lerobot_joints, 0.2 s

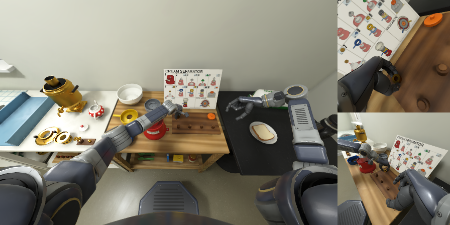R joints 69 59 -59 68 98 -94 -27, 470 -343 233, -30 49 -82, 85 52 0, 32, tips 15 14 124, 15 79 125, 6 44 74, -10 40 66, -21 39 60. L joints -4 51 -62 44 31 -43 22, 610 -70 25, 0 0 -100, -88 47 0, 22, tips 15 -25 124, 23 -63 125, 6 -61 125, -10 -40 63, -21 -39 57. Torso joints 597. Base. Head 0 52. Camera 109 -2 711, 61 0 -79, 0 -100 0
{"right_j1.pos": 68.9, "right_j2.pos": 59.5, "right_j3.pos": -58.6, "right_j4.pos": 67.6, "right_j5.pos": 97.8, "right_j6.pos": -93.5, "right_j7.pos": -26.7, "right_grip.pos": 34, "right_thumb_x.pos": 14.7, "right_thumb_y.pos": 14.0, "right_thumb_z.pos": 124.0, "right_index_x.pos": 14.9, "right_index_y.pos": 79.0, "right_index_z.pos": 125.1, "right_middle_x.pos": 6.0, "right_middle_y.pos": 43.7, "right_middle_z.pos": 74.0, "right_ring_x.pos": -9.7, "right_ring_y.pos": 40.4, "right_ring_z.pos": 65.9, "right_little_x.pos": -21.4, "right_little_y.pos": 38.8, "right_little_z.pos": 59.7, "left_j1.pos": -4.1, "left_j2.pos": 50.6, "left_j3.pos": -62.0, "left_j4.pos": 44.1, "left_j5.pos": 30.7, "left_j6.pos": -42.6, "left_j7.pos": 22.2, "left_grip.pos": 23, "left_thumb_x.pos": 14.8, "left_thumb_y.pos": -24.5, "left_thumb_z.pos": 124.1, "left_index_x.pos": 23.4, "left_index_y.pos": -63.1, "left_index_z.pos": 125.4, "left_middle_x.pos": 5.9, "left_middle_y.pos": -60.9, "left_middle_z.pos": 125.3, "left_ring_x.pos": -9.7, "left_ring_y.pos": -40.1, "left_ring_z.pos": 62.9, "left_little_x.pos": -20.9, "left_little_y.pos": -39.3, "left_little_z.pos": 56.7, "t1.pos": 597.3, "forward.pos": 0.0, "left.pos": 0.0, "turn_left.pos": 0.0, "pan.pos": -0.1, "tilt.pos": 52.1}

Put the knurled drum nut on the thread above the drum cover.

{"right_j1.pos": 68.8, "right_j2.pos": 59.5, "right_j3.pos": -58.6, "right_j4.pos": 67.5, "right_j5.pos": 97.8, "right_j6.pos": -93.5, "right_j7.pos": -26.7, "right_grip.pos": 33, "right_thumb_x.pos": 14.8, "right_thumb_y.pos": 14.1, "right_thumb_z.pos": 124.0, "right_index_x.pos": 14.9, "right_index_y.pos": 79.1, "right_index_z.pos": 125.1, "right_middle_x.pos": 6.1, "right_middle_y.pos": 43.7, "right_middle_z.pos": 74.1, "right_ring_x.pos": -9.8, "right_ring_y.pos": 40.6, "right_ring_z.pos": 65.7, "right_little_x.pos": -21.0, "right_little_y.pos": 39.3, "right_little_z.pos": 59.4, "left_j1.pos": -4.2, "left_j2.pos": 50.6, "left_j3.pos": -62.0, "left_j4.pos": 43.9, "left_j5.pos": 30.7, "left_j6.pos": -42.4, "left_j7.pos": 22.1, "left_grip.pos": 8, "left_thumb_x.pos": 15.1, "left_thumb_y.pos": -31.6, "left_thumb_z.pos": 122.9, "left_index_x.pos": 23.0, "left_index_y.pos": -60.0, "left_index_z.pos": 124.6, "left_middle_x.pos": 5.8, "left_middle_y.pos": -58.4, "left_middle_z.pos": 124.3, "left_ring_x.pos": -9.8, "left_ring_y.pos": -40.1, "left_ring_z.pos": 59.9, "left_little_x.pos": -21.0, "left_little_y.pos": -39.3, "left_little_z.pos": 55.3, "t1.pos": 597.2, "forward.pos": 0.0, "left.pos": -0.1, "turn_left.pos": 0.0, "pan.pos": 0.1, "tilt.pos": 52.1}
